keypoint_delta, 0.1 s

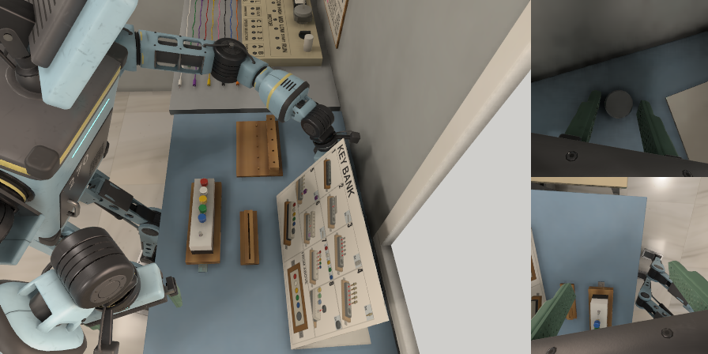R -191 616 143, 0 100 -1, -94 0 -33, 110. L 251 899 624, 44 87 -23, -46 -1 -89, 44. Base. Camera 920, 2 83 56, 100 -2 0

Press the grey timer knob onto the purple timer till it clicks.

R500500500 L500502500500500501500500501 B500500500
